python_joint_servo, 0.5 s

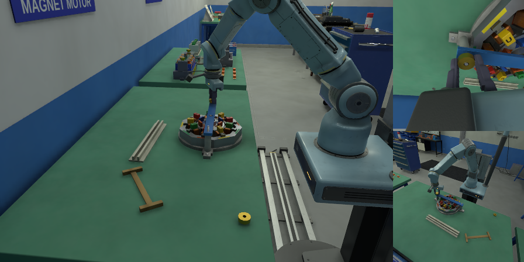R joints 2 40 -36 105 18 53 90, 505 -231 102, 0 0 -100, -36 93 0, 27. Torso joints 543. Base. Camera 450 920 498, 9 -90 -43, -99 -10 1
arm.servo_j([0.039, 0.691, -0.631, 1.834, 0.308, 0.929, 1.572])
arm.gripper.move(0.027)
torso.move(0.543)
base.move(0.000, 0.000, 0.000)

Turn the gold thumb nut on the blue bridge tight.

arm.servo_j([-0.163, 0.803, -0.967, 1.890, 0.553, 1.074, 2.403])
arm.gripper.move(0.000)
